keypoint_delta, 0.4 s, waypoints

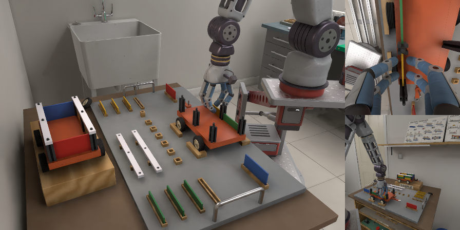R 148 452 880, -2 100 -3, -91 -3 -42, 16, tips 18 -16 146, 18 16 147, -18 16 146, -18 -15 146. Base. Camera 546, 0 48 87, 100 -1 0

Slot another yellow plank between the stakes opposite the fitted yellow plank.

R462434516505501503497501499t500500500i500501500m500501500r500499500
